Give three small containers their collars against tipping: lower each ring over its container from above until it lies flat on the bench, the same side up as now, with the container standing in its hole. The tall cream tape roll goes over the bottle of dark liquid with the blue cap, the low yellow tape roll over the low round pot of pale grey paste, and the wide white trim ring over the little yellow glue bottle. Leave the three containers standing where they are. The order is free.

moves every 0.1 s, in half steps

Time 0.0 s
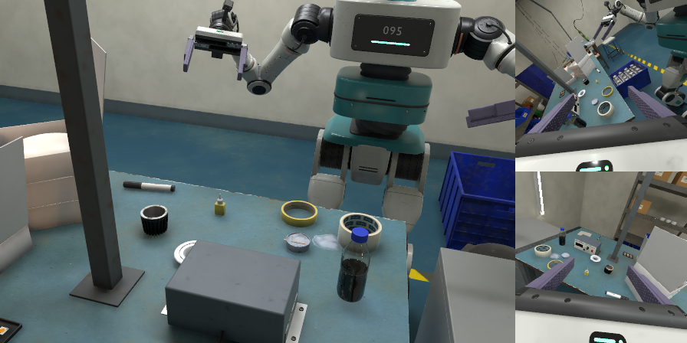C527 R471571529497533406401487499128e503604634 L606571458411537527541540582128e696578501

R500500500500500500476
R500508487502500499500
R499520466504502499500
R498534444508504497500
R499546424512506498500
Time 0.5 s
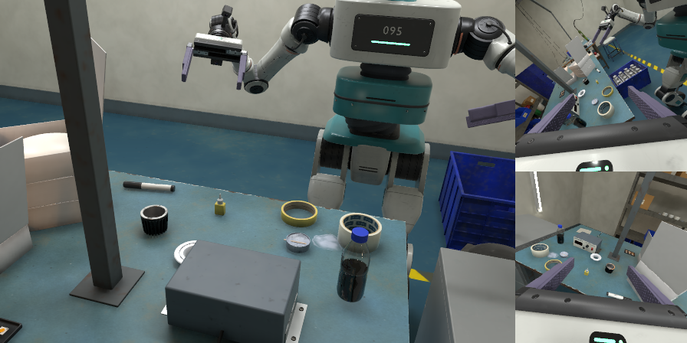C527 R471576520496538407401489500128e500603632 L606571458411537527541540582128e696578501

R498552414512506498500
R499554410511506496500
R498554408513506495500
R498554408513506495500
R499554410511506496500
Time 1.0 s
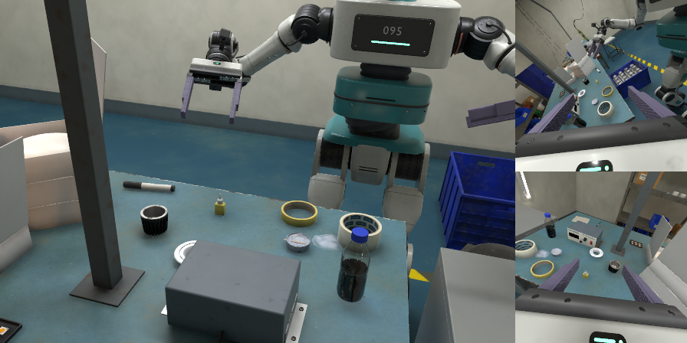C527 R471591495493549413400492504104e483595621 L606571458411537527541540582128e696578501

R499554410511504496500
R499554410511504496500
R498556408513506495500
R498554408513506495500e492514397
R498554408511504496500
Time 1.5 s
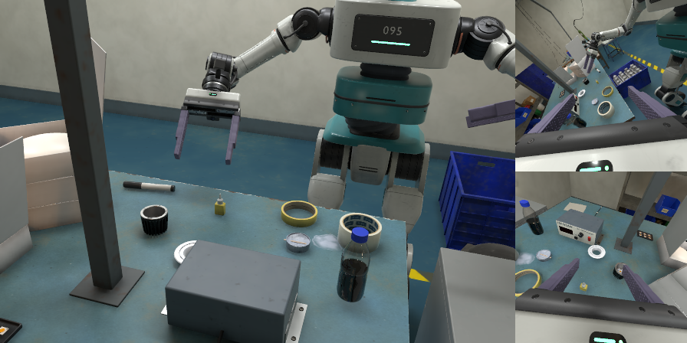C527 R471607470491560420400495508104e473592597 L606571458411537527541540582128e696578501

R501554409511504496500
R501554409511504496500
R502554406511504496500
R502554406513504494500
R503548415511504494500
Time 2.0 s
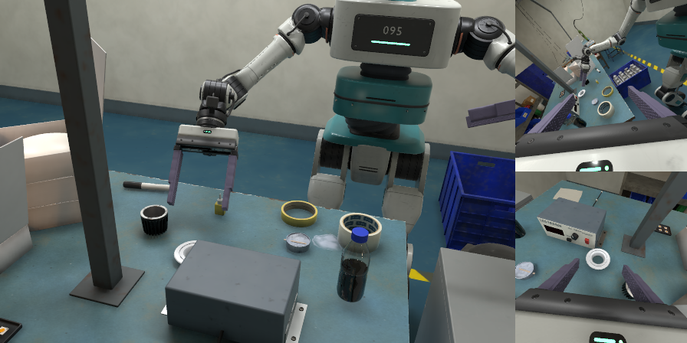C527 R470622444492569428401499511104e481596567 L606571458411537527541540582128e696578501

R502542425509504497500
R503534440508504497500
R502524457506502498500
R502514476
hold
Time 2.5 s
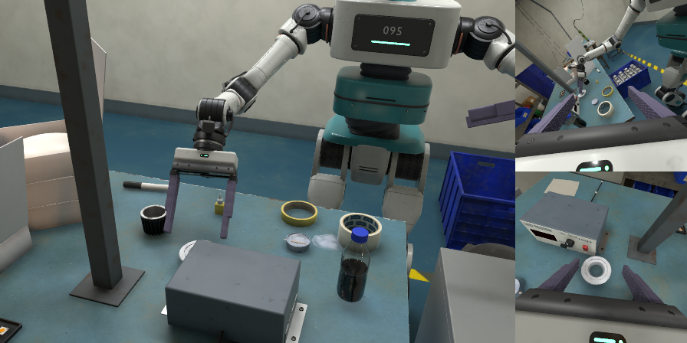C527 R471629432492573433401500512104e488593551 L606571458411537527541540582128e696578501

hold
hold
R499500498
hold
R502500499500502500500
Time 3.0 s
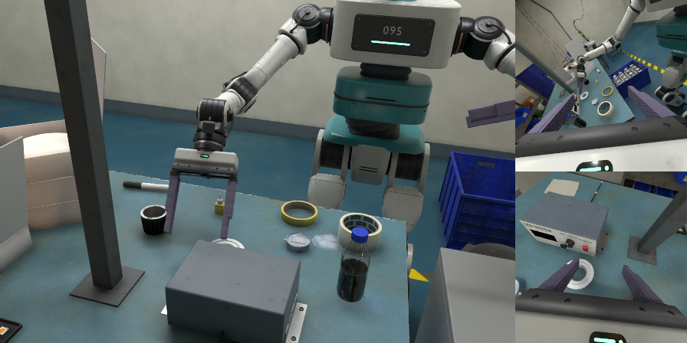C527 R471629432491573432401500513104e488593551 L606571458411537527541540582128e696578501

R518500498500506500500
R538502493500510500500
R544518493500510500500
R539536495500508500500
R524542496500506500500
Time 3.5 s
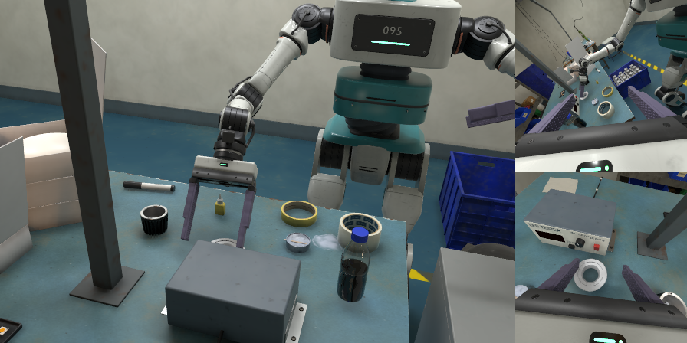C527 R480634431486573433402500520104e492596550 L606571458411537527541540582128e696578501

R509540497
R502526499
hold
R500500500
R500500500500500500474
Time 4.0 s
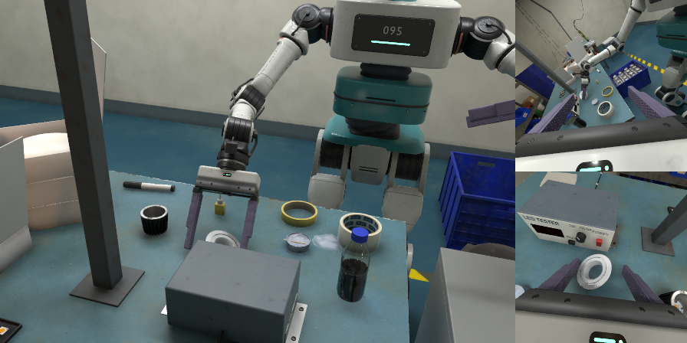C527 R481638431486573433402500521104e494598550 L606571458411537527541540582128e696578501

hold
hold
hold
hold
hold
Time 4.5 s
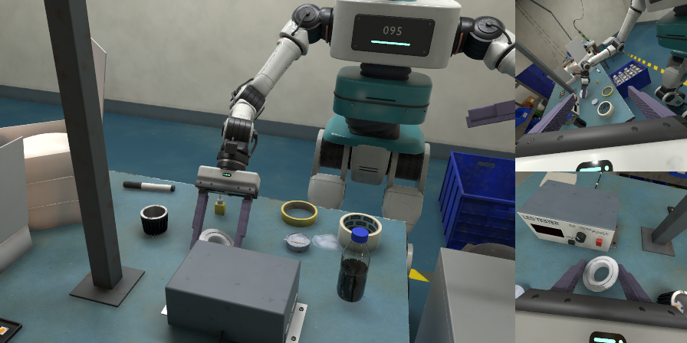C527 R481638431486573433402500521078e494598550 L606571458411537527541540582128e696578501

hold
hold
R500500500500500500526
hold
hold
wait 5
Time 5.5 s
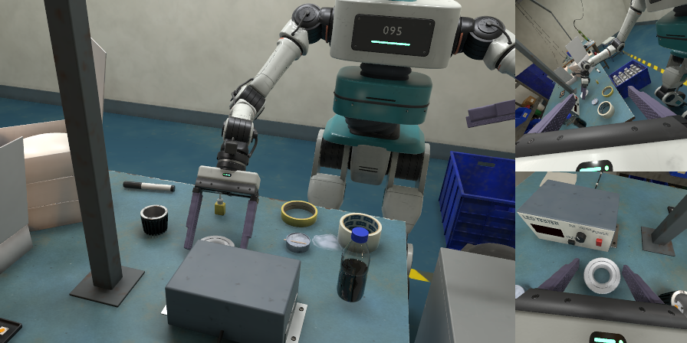C527 R481638431486573433402500521104e494598550 L606571458411537527541540582128e696578501

R501484502
R500470506e497500503
R497464516
R496468525500502500505
R494476527
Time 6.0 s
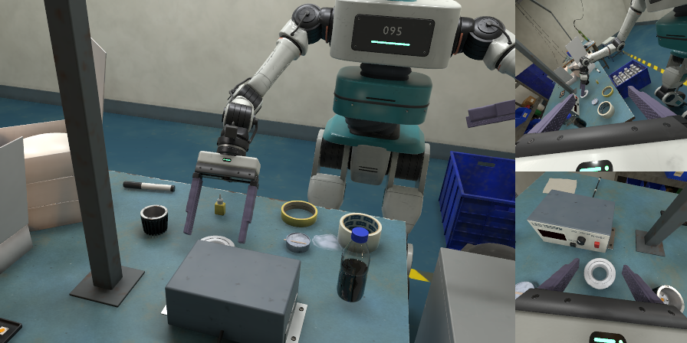C527 R480631435485573433402500522104e492598553 L606571458411537527541540582128e696578501

R495486523
R498494511
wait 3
R500500500
hold
hold
R501518489
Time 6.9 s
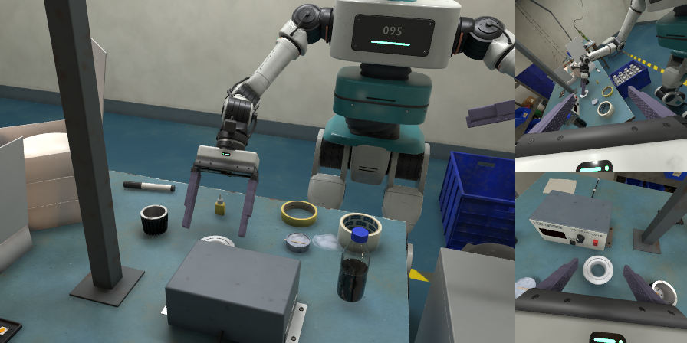C527 R479629437485573433402500522109e490598555 L606571458411537527541540582128e696578501

R501538478
R501542483
R499534492
R501522497498500501500
hold
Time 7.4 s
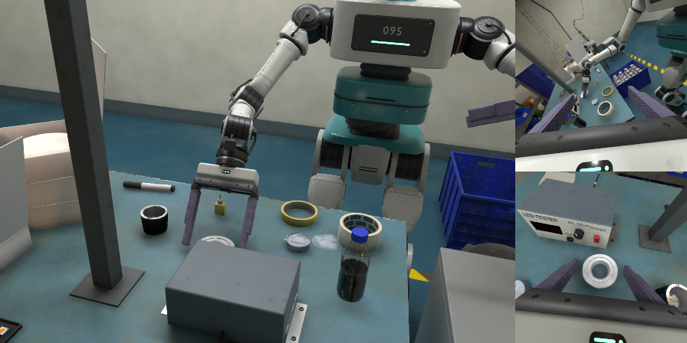C527 R480638434485573433402500522109e493600553 L606571458411537527541540582128e696578501

hold
R498498501500500500469
R498500501
R500502500
hold
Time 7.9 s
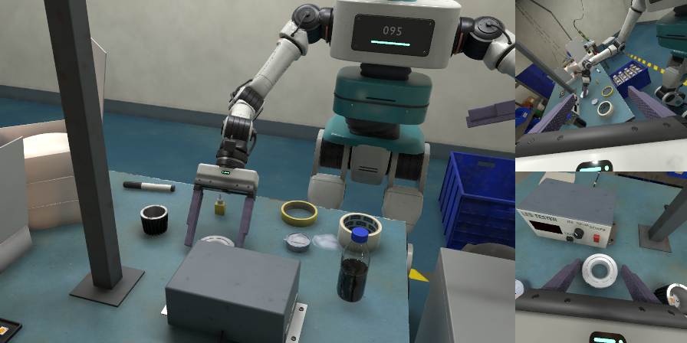C527 R480639434485573433402500522086e493600553 L606571458411537527541540582128e696578501

hold
hold
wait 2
R501478504
R499452511500502500500
R497436535500504500500
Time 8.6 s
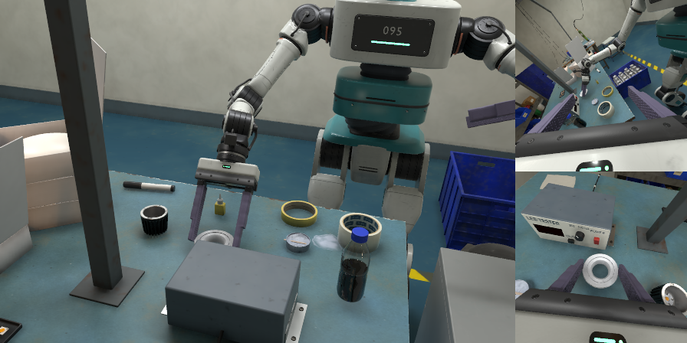C527 R480634435484573433403500523083e492599554 L606571458411537527541540582128e696578501

R500434561500504500500
R499448583500506500500
R499462597502508499500e471512571
R499470602502508499500e475510576
R499472602502508499500
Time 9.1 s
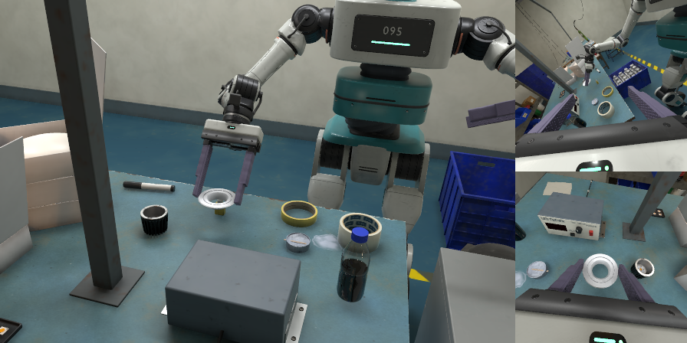C527 R480620458480572434404500529083e484601571 L606571458411537527541540582128e696578501

R499480591502506499500
R499492577502506499500
R500512549
R499524522
R498518505
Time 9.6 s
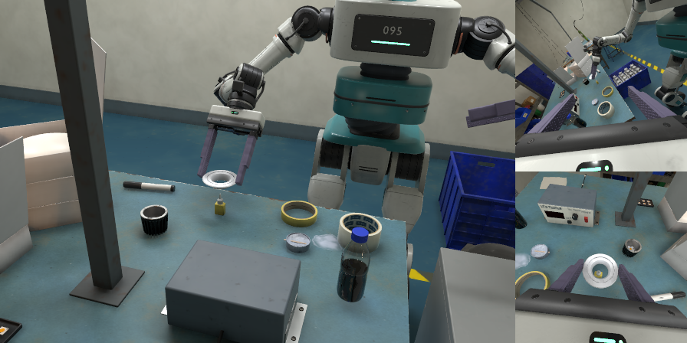C527 R480620474478573435405500532083e480601586 L606571458411537527541540582128e696578501

hold
hold
hold
R500518494
R500538487
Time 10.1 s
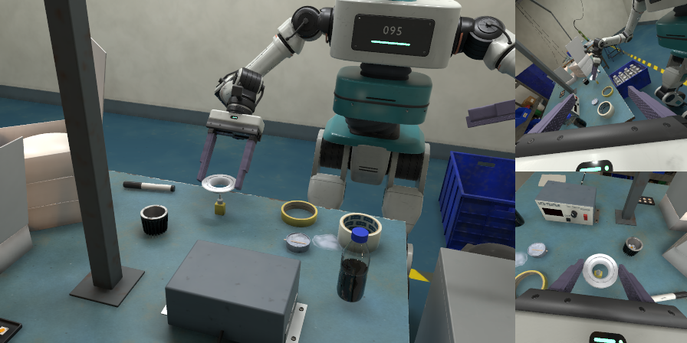C527 R479624474478573435405500532083e480601586 L606571458411537527541540582128e696578501

R501548489
R500546494
R499546498
R500544500
R500536500
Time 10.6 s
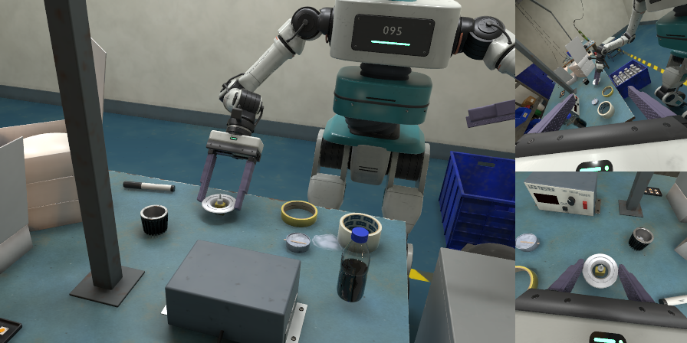C527 R479636472478573435405500532083e484605588 L606571458411537527541540582128e696578501

R501528502500500500520
R501516502
hold
hold
hold
hold
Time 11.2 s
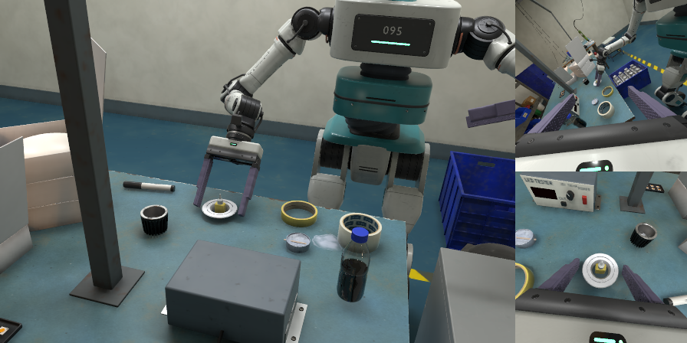C527 R479639473478573435405500532103e485606589 L606571458411537527541540582128e696578501

R500478500
R504454499
R517432501500496500500
R534424501500490500508
R564442501500480500500
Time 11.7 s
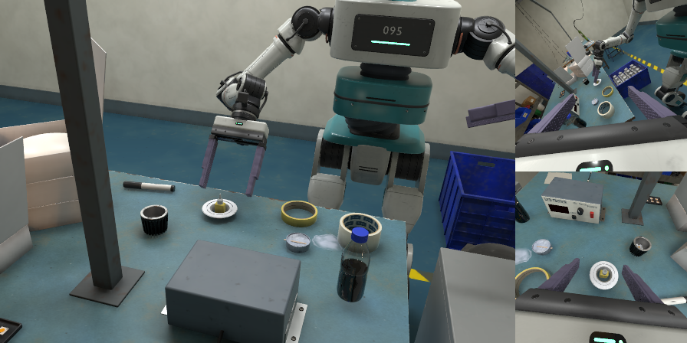C527 R485624473481573434404500527103e482603586 L606571458411537527541540582128e696578501

R590468503500472500500
R602488503500468500500
R605500504502466499500
R605506504501466497500
R603508505499468498500
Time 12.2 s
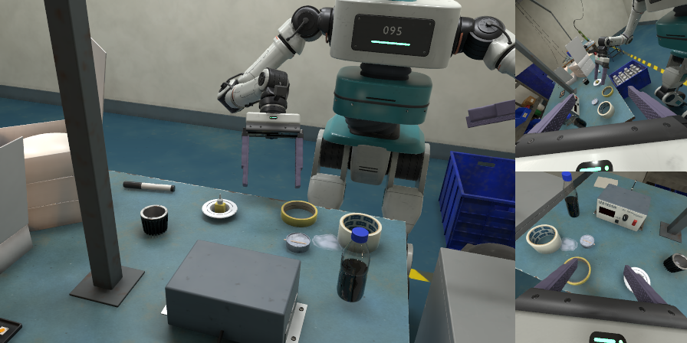C527 R513622474502573432400500497111e483603583 L606571458411537527541540582128e696578501

R590514505500474500500
R569520504500480500500
R539526502499486498500
R515528501
R503520501
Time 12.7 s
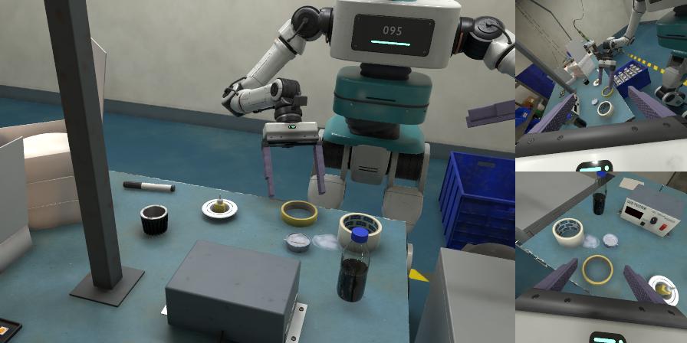C527 R526628475511573432401500483111e486606583 L606571458411537527541540582128e696578501

hold
hold
hold
R504510492
R509524484503500501500
R509534484
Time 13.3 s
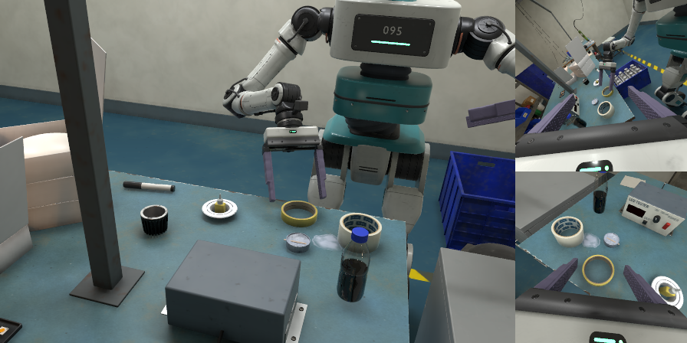C527 R527630474511573433401500483111e488607582 L606571458411537527541540582128e696578501

R509536489
R504532492
R503524497
R502514499
hold
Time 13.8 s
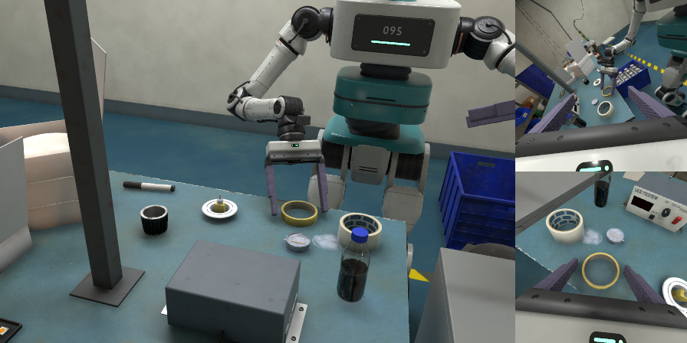C527 R528638471511574433401500483111e490609582 L606571458411537527541540582128e696578501

hold
R500500500500500500468
hold
hold
hold
hold
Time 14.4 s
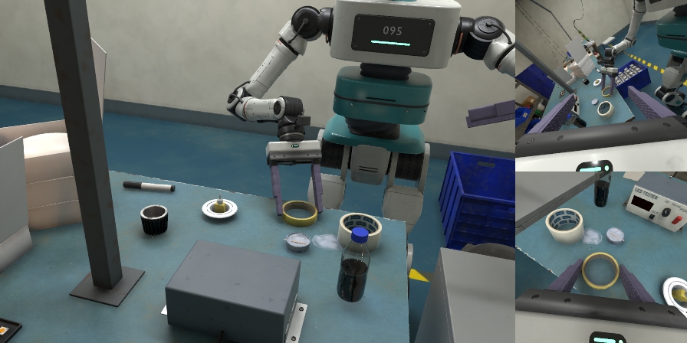C527 R528639471511574433401500483085e490609582 L606571458411537527541540582128e696578501

hold
hold
hold
R499480498
R497460492
R494450470500508500500
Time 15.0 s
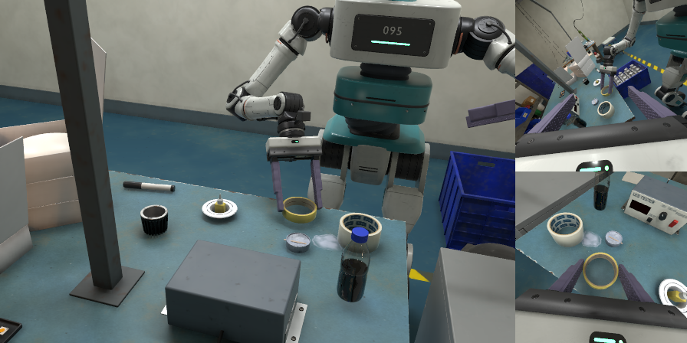C527 R528634471511573433401500484082e489608580 L606571458411537527541540582128e696578501

R493452448500514500500
R489470425500520500500
R488492415500524500500
R490500421500522500500
R490502434500518500500
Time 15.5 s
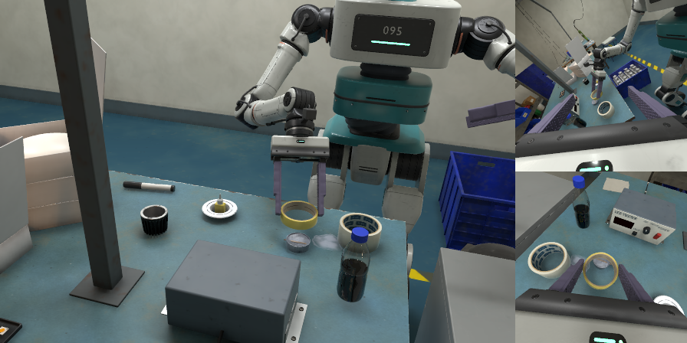C527 R525628451499574433400500502082e498608560 L606571458411537527541540582128e696578501

R492500452498514501500e507482459
R493500468498510501500e491478473
R495500485e491486486
Re495496498
R500500500
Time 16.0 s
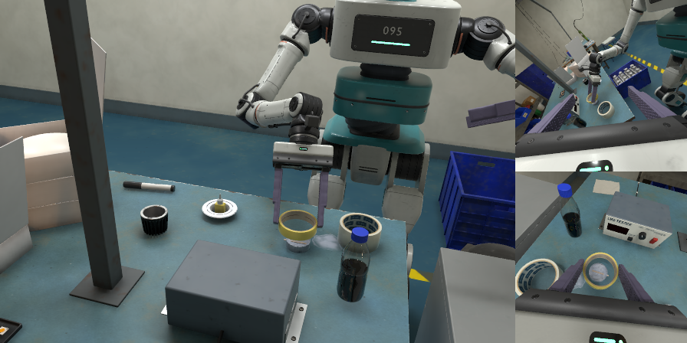C527 R524628444494574433400500509082e499604553 L606571458411537527541540582128e696578501

hold
R499504498
R501516496
R502530493
R502536493
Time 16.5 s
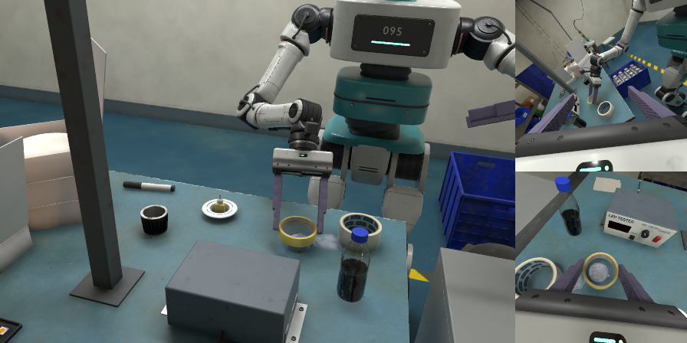C527 R524633442494574433400500509082e499605554 L606571458411537527541540582128e696578501

R501536497
R500530500
R500524500500500500521
R500512500
R501504502
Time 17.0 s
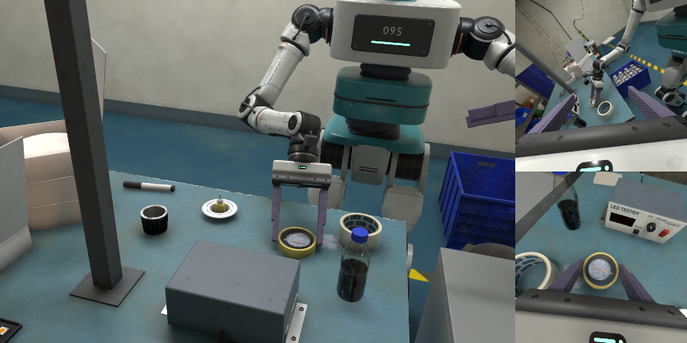C527 R524639442494574433400500509096e500607555 L606571458411537527541540582128e696578501

R500502500
hold
hold
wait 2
R500480500
R503458501
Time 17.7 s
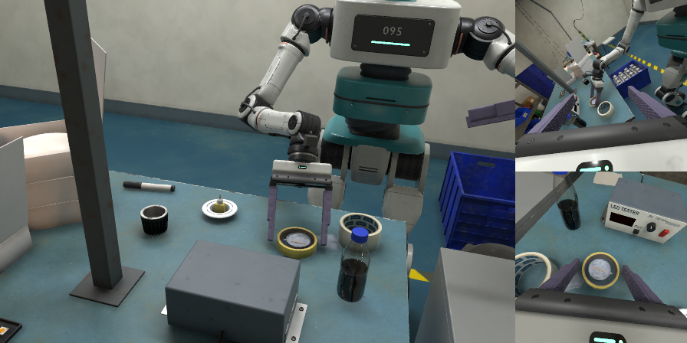C527 R524637442494574432400500509103e500606555 L606571458411537527541540582128e696578501

R512438504498496501500
R528428507498492501512
R552440516497484499500
R577460520496476499500
R587484525494472500500
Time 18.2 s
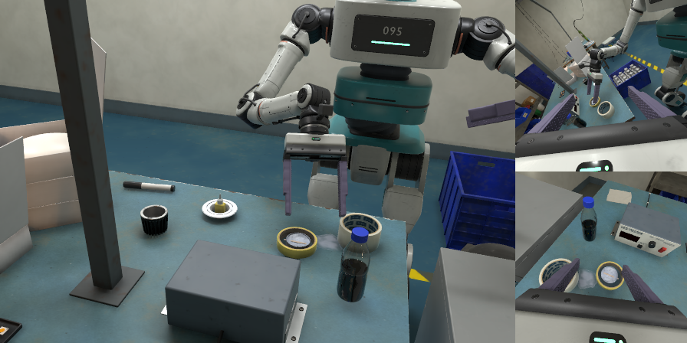C527 R535622446502572430400500497103e499604552 L606571458411537527541540582128e696578501

R591498526494470500500
R582504525496474499500
R568504519495478498500
R549504515497484499500
R533502510499490498500
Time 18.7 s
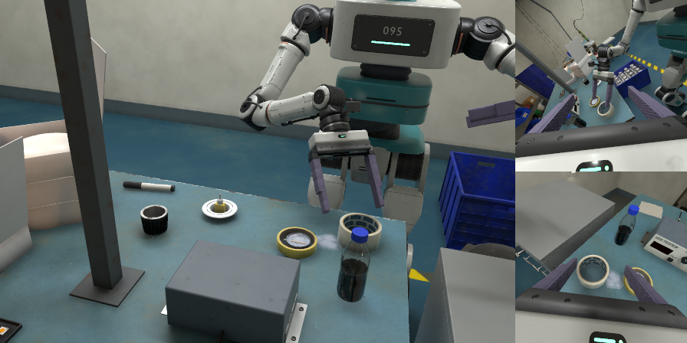C527 R555622452518568429403500475115e501606554 L606571458411537527541540582128e696578501

R518500504499494498500
hold
hold
R507512489
R514526480501500502500
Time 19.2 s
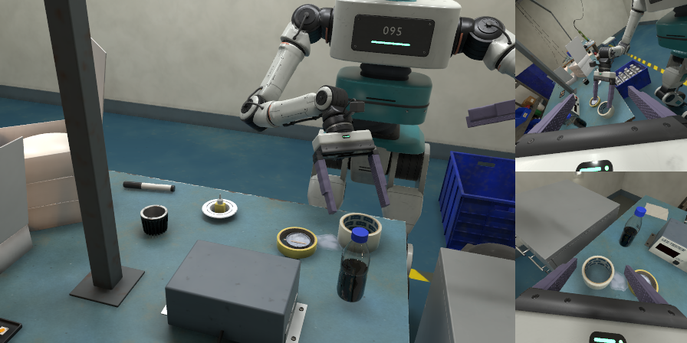C527 R558623451520568429404500473115e502607554 L606571458411537527541540582128e696578501

R513536483
R508542491
R503542497
R502532499
R500518500
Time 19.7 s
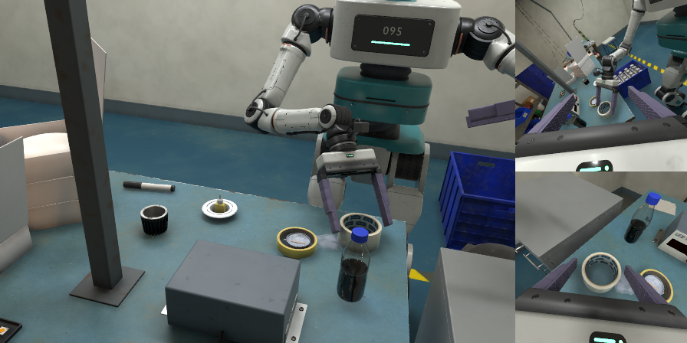C527 R560633449520568430404500473115e505609555 L606571458411537527541540582128e696578501

hold
hold
R500500500500500500467
hold
hold
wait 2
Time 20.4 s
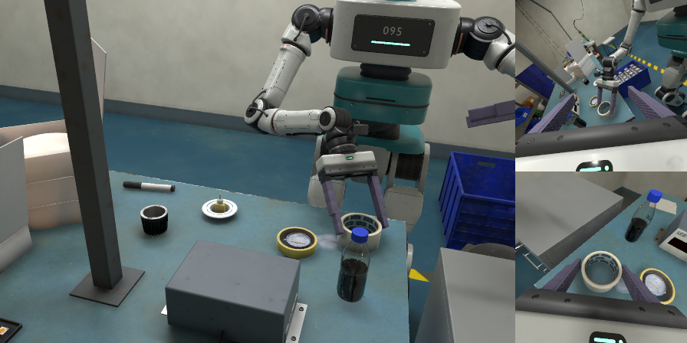C527 R560634449520568430404500473090e505609555 L606571458411537527541540582128e696578501

R500502500
hold
hold
R500476500
R500448500
R499418498
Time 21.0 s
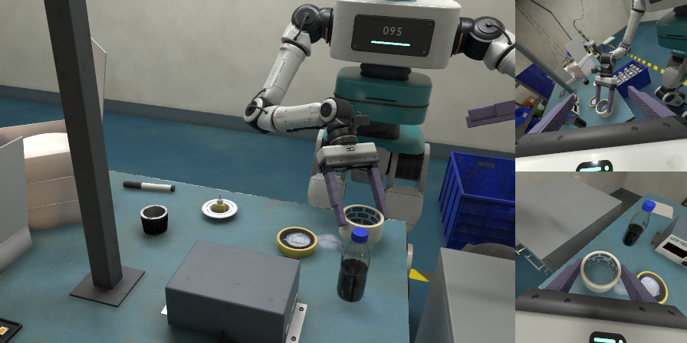C527 R560629449520568429404500473090e504608553 L606571458411537527541540582128e696578501

R499402498
R498394488
R494396475500502500500
R486408452500508500500
R479420433500512500500
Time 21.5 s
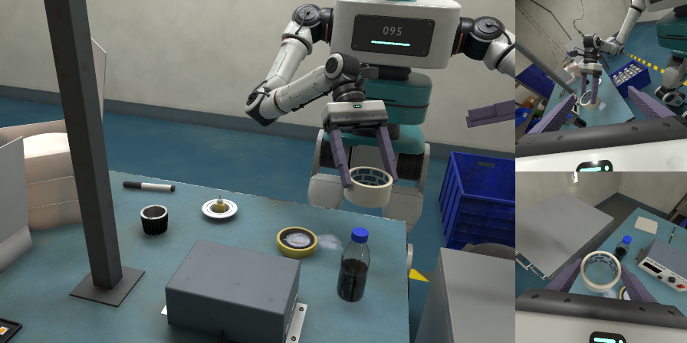C527 R558599441517568429403500477090e506596539 L606571458411537527541540582128e696578501

R474442416500512500500
R472460404499514498500
R470472398497516499500e518434454
R468478399498516501500e512420456
R468486407498516501500e521432463
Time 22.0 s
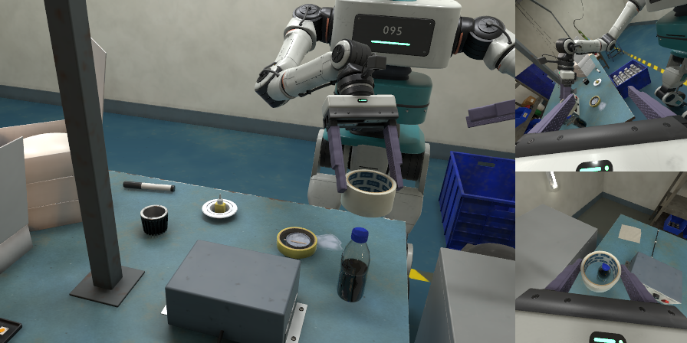C527 R550590414507569428400500490090e512577524 L606571458411537527541540582128e696577501

R475498422497512499500e526446470
R483514451496508501500e512470485
R491524480e501494497
R496522495
R497510499499500498500
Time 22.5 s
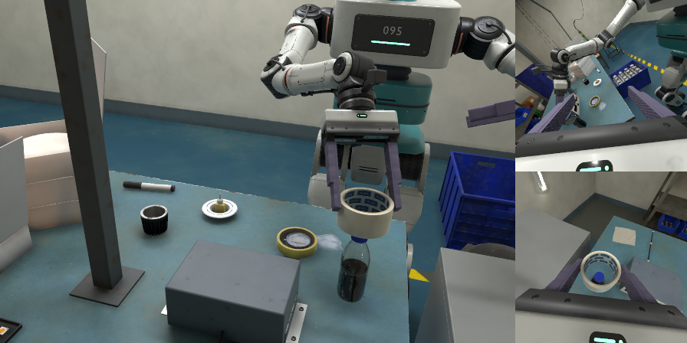C527 R547593405503568427400500495090e515570520 L606571458411537527541540582128e696578501

R500502500
hold
R500504500
R500520500501500502500
R500540500
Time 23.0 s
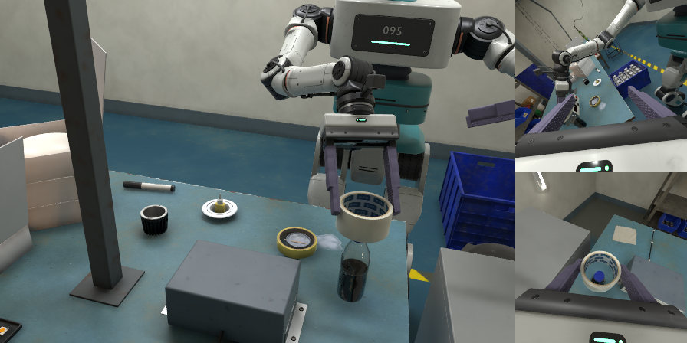C527 R547597405503568427400500495090e515571521 L606571458411537527541540582128e696578501

R500560500
R498572501
R498576501
R500578500
R502580499
